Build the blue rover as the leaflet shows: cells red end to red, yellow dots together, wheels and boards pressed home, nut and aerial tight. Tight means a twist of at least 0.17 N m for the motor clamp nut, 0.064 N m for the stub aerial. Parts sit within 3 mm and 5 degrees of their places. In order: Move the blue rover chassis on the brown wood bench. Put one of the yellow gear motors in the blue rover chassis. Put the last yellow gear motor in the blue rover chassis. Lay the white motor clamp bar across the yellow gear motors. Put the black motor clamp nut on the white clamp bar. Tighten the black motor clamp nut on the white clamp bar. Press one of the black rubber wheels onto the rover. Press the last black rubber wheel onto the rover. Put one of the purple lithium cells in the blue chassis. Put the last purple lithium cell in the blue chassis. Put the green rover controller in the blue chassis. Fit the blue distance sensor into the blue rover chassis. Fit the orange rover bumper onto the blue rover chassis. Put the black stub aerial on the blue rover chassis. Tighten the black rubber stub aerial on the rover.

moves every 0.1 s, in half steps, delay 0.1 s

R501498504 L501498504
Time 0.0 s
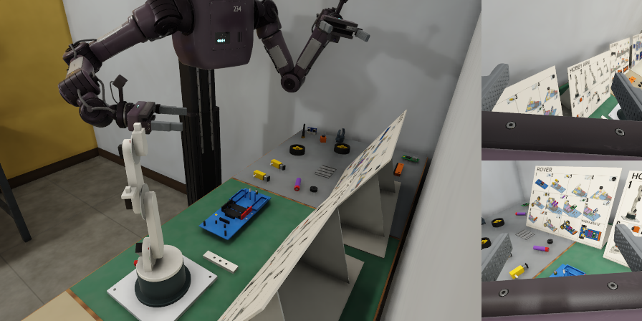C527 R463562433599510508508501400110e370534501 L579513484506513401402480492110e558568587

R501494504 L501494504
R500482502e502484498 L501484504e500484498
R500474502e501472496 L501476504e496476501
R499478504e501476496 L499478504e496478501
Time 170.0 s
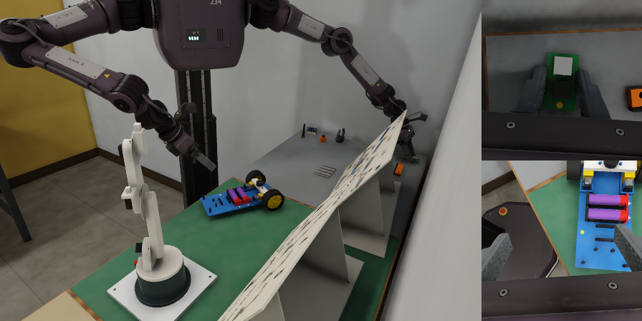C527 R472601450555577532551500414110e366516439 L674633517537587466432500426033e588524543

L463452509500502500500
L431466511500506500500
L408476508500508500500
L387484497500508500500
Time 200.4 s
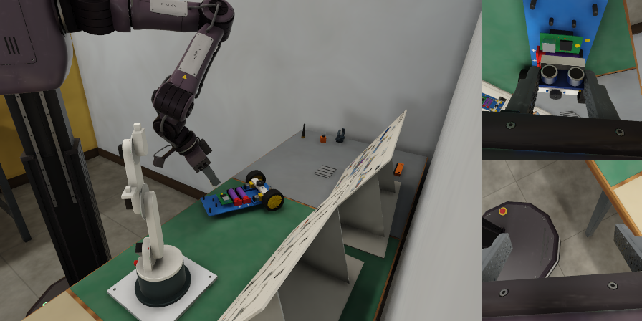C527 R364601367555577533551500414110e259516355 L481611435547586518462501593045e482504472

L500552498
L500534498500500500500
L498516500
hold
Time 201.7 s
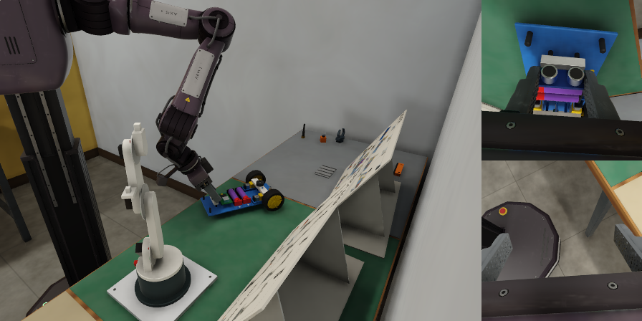C527 R365601367555577533551500414110e259516355 L481624435547586519462500593045e482510465

L498510500
L498510500
L498508500
L498508500
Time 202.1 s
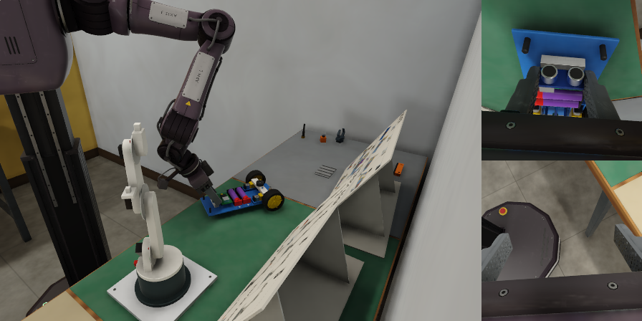C527 R365601367555577533551500414110e259516355 L481626435547586519462500593045e482512464

L498514500
L498518500
hold
L502500502500500500500
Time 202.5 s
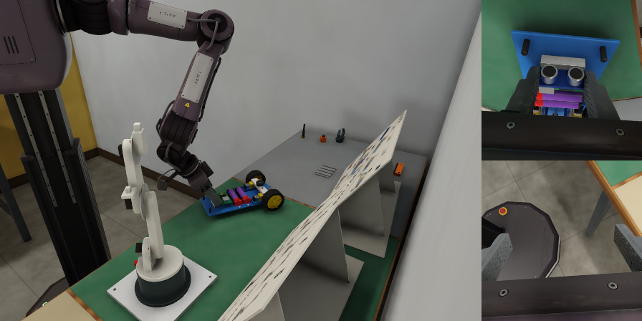C527 R364601368555577533552500414110e259516355 L481626435548586519462500593045e482512463

hold
hold
hold
hold
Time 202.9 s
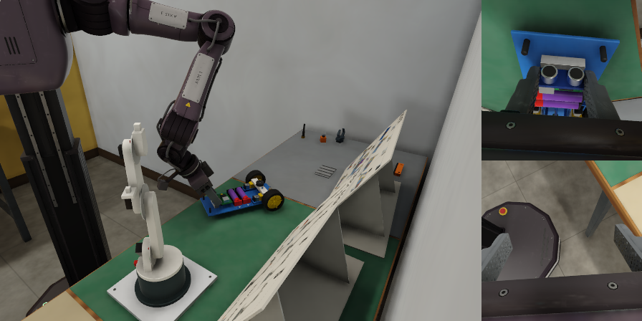C527 R365601367555577533551500414110e259516355 L481626435547586519462500593045e482512464

hold
L502500502500500498510
L500500502500500498508
hold
hold
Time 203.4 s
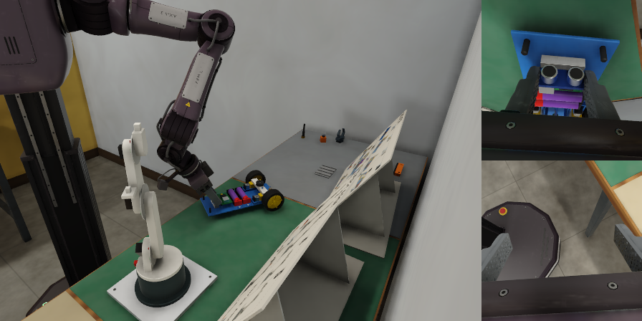C527 R364601367555577533551500414110e259516355 L481626435548586519462501593045e482512464

hold
hold
hold
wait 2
R498480500 L500476500
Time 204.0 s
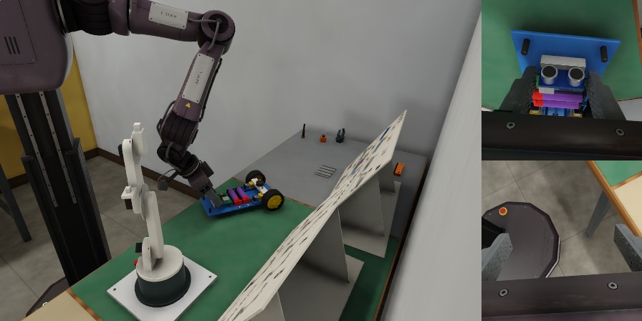C527 R364601367555577533551500414110e259516355 L481626435548586519462501593053e482512464

R498456500 L498454498498498500500
R498428502 L486444492484486503500
R498406502 L472442483469474506500
R498392502 L451448469457464508500
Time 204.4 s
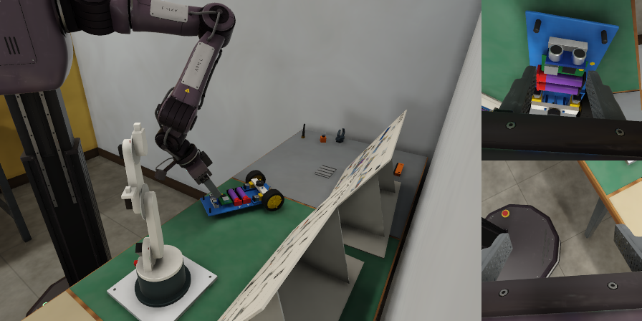C527 R365589367555577533551500414110e256512356 L480617433545588515456508589053e482508469

R498392502 L434456454453458511500
R498396500 L424462443452454515500
R498404498 L419466440452454517500
R500424500 L415470439455454521500
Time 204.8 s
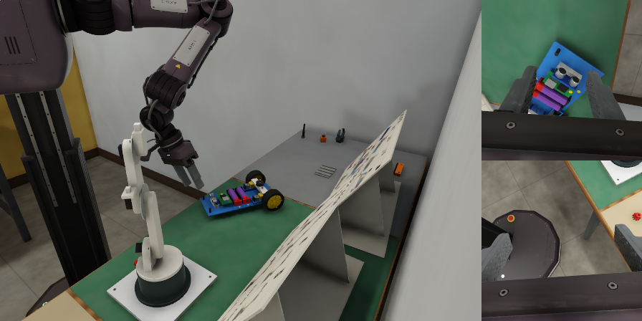C527 R364565367555577532551500414110e253505358 L465607422535594495428530563053e481502477

R500450502 L415472441456454525500
R498474502 L417476441456454527500
L420480442459454528500
L425486447461456532500
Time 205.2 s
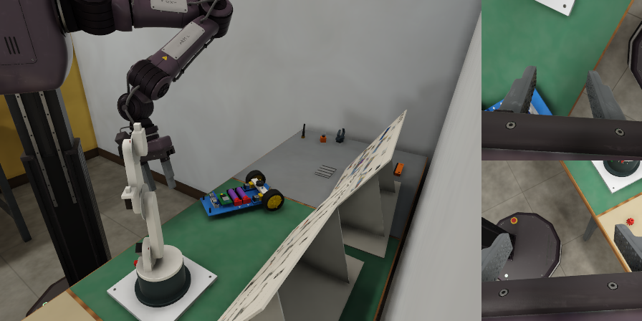C527 R364556367555577533551500414110e252501358 L447602409523594474407529522053e481501477

L434494454464458533500
L457502469473466528500
L479508486481478520500
L493506497490490510500
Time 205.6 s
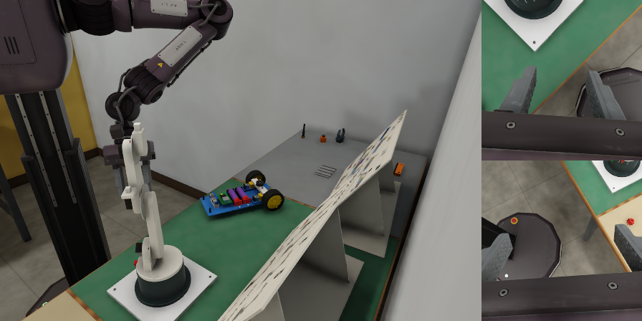C527 R364556367555577533551500414110e252501358 L435601400512590458401508489053e481503477

L500502502
hold
hold
hold
hold
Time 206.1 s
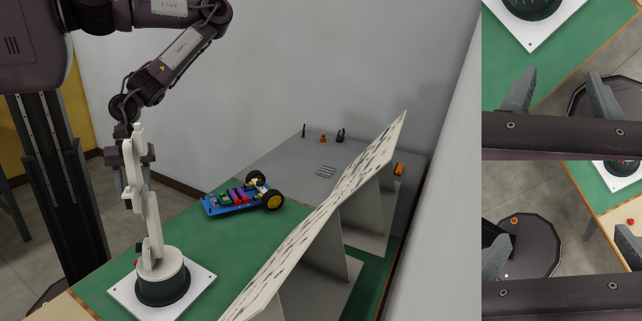C527 R364556367555577533551500414110e252501358 L434601400511589455401505487053e480502478

L501500504
hold
L499500504
hold
hold
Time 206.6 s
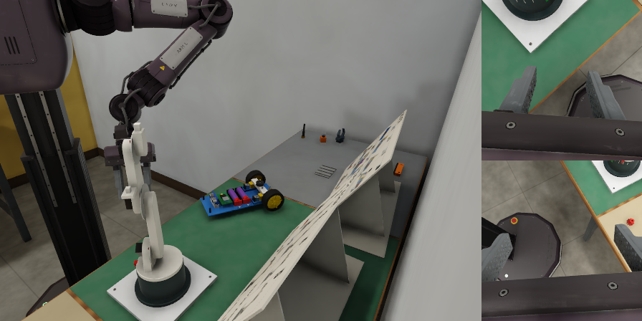C527 R364556367555577533552500414110e252501358 L435602400511589455401505487053e480502479

hold
B501502503
B503506509
B506511517
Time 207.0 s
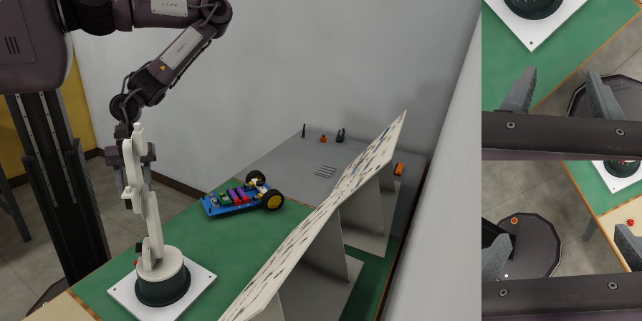C527 R365556367555577533552500415110e253501358 L435601401511589455401506486053e480502479

B508516523
B510520529
B512524535
B514528542
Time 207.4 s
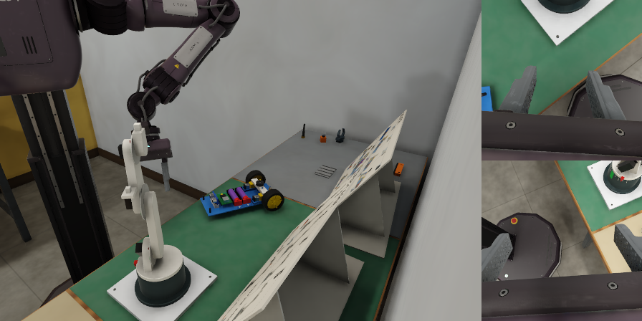C527 R380556368552577538559500419110e266501351 L447602406515589457403506478053e485502487

B515532547
B517536552
B518539557
B520543562
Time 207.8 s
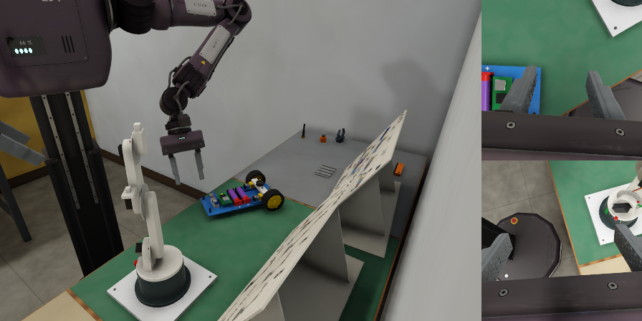C527 R408556373546576545570500429110e297501339 L469601421521589459407506464053e494502505

B521546566
R501498506 B522549570
B522551573
L499500504 B523553576
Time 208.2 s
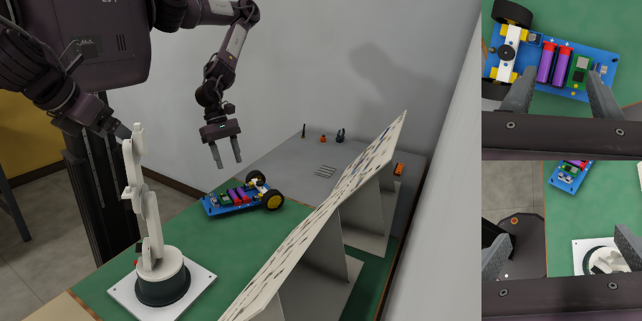C527 R445556387535577554584500445108e342501331 L495602447529589465417506445053e502502533

B524554579
R501500504 B525555581
B525556582
B525557582
